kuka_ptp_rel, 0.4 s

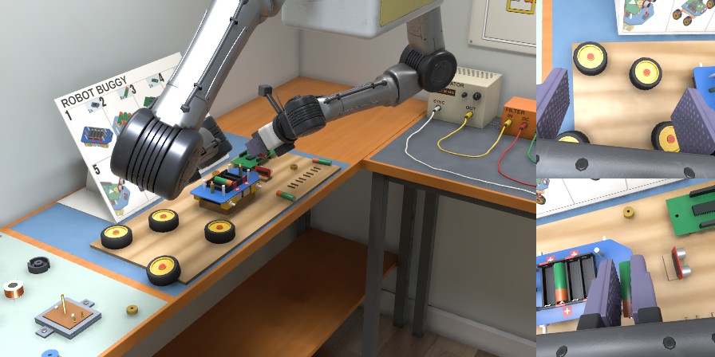R joints -5 25 -60 108 -43 -67 -101, 314 -96 974, 79 -5 -62, -6 -100 0, 13. L joints -5 55 -58 125 -32 -51 -100, 311 224 1038, 78 -17 -61, -21 -98 0, 94. Torso joints 639. Base. Camera -602 1199 1672, 51 -74 -44, -83 -56 -1

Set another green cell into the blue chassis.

R: PTP_REL {A1 4.37, A2 -5.94, A3 -1.42, A4 -6.02, A5 2.56, A6 1.33, A7 -3.43}
R: GRIP(0.0)
